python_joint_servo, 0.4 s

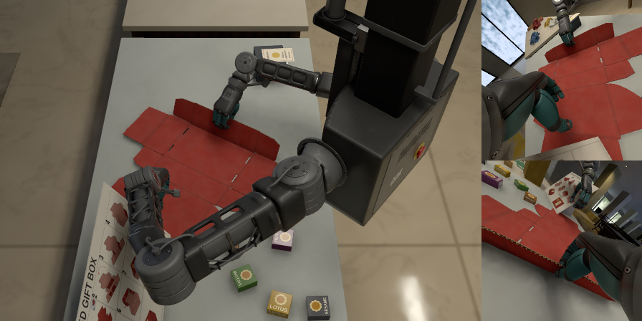R joints 32 17 -30 73 74 -80 -75, 536 -74 53, -1 17 -98, -9 98 17, 0, tips 15 36 125, 19 46 116, 5 49 114, -9 49 111. L joints 76 80 -100 115 93 -34 -27, 449 296 127, 0 0 -100, -60 80 0, 51, tips 15 -14 124, 21 -80 125, 4 -80 125, -12 -81 122. Torso joints 387. Base. Camera -321 872 1416, 41 -49 -77, -76 -65 1
right.servo_j([0.559, 0.298, -0.532, 1.271, 1.291, -1.404, -1.313])
right.gripper.move(0.000)
right.move_thumb(0.015, 0.036, 0.125)
right.move_index(0.019, 0.046, 0.116)
right.move_middle(0.005, 0.049, 0.114)
right.move_ring(-0.009, 0.049, 0.111)
left.servo_j([1.322, 1.400, -1.752, 2.007, 1.631, -0.596, -0.465])
left.gripper.move(0.051)
left.move_thumb(0.015, -0.014, 0.124)
left.move_index(0.021, -0.080, 0.125)
left.move_middle(0.004, -0.080, 0.125)
left.move_ring(-0.012, -0.081, 0.122)
torso.move(0.387)
base.move(0.000, 0.000, 0.000)

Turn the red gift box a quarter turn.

right.servo_j([0.508, 0.338, -0.503, 1.344, 1.285, -1.376, -1.256])
right.move_thumb(0.019, 0.064, 0.111)
right.move_index(0.020, 0.037, 0.110)
right.move_middle(0.005, 0.041, 0.108)
right.move_ring(-0.011, 0.040, 0.106)
left.servo_j([1.322, 1.399, -1.752, 2.006, 1.631, -0.596, -0.465])
left.move_thumb(0.015, -0.013, 0.124)
